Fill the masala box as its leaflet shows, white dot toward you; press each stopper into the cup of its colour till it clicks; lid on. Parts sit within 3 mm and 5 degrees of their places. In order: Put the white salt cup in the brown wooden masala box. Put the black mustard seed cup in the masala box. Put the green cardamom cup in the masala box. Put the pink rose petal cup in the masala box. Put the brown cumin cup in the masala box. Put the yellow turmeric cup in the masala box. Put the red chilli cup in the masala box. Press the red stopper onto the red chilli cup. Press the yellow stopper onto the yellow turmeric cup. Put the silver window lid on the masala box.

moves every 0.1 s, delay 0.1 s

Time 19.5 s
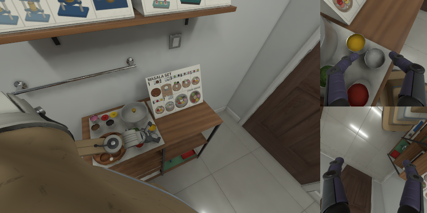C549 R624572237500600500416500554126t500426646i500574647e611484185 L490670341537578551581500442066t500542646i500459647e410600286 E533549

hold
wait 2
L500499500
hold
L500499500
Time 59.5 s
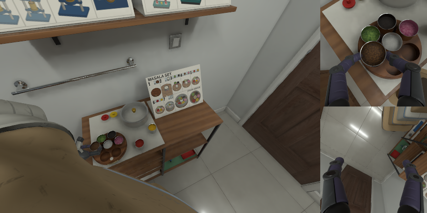C549 R624572237500600500416500554126t500426646i500574647e611484185 L410670319514577562598500478048t500532646i500467646e401582231 E533549

L500513499
L499509500
L500508501
L500505502
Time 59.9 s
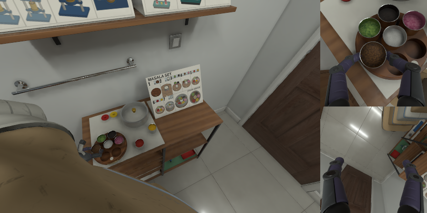C549 R624572238500600500416500554126t500426646i500574647e611484186 L410675319514577562598500478047t500532646i500468646e402585233 E533549

hold
hold
L500497501
L499492499499501499500
L499489499497501500500
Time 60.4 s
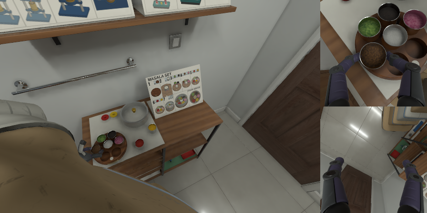C549 R624572237500600500416500554126t500426646i500574647e611484186 L410674318514578562598500478048t500532646i500467646e402584232 E533549

L499488500494500501500
L500491501491500502500
L501493503489500503500
L501495505488500503500
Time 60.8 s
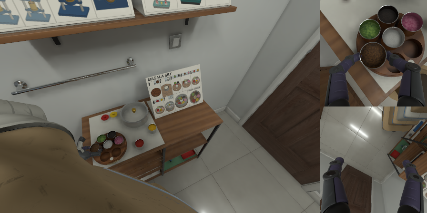C549 R624572237500600500416500554126t500426646i500574647e611484185 L410670318512584553597500477048t500532646i500467646e397581235 E533549

L500495505489500502500
L499496504491500502500
L499497502494500502500
hold
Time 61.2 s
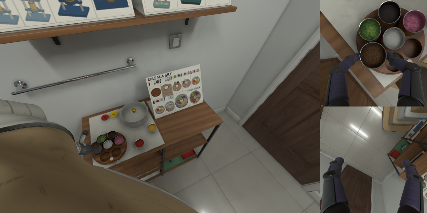C549 R625572237500600500416500554126t500426646i500574647e611484185 L410669320509591540597500478048t500532646i500467646e392581242 E533549

L500499499499500500500
hold
hold
L501502499
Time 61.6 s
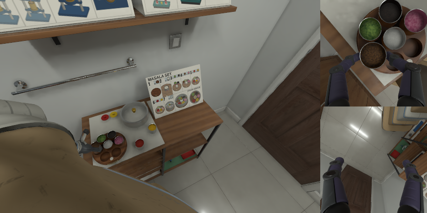C549 R625572237500600500416500554126t500426646i500574647e611484185 L410669320509592539597500478048t500532646i500467646e392581243 E533549

L502506499
L502509498
L500509498
L500508499
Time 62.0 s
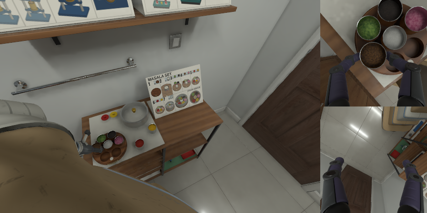C549 R625572237500600500416500554126t500426646i500574647e611484185 L410672319509592539597500477048t500532646i500467646e393583243 E533549

L501507500
L500506499
L500505499
hold
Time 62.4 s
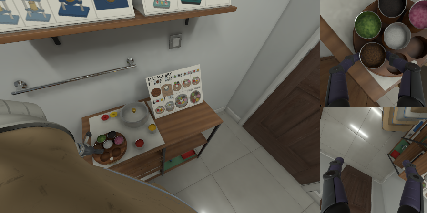C549 R625572237500600500416500554126t500426646i500574647e611484185 L410676319509592538597500477048t500531646i500467646e395585243 E533549

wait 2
L500501500t500490498i500516497
Lt500497499i500506499
Lt500501500i500499500
Lt500503500i500497500
Lt500505500i500496500
Lt500508500i500495500
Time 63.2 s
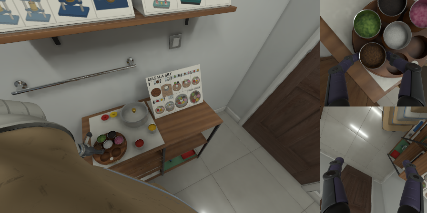C549 R624572237500600500416500554126t500426646i500574647e611484185 L411676319509592539597500477052t500533646i500464646e395585243 E533549

Lt500509500
Lt500505500i500498500
L499498500t500501501i500498501
L499494499
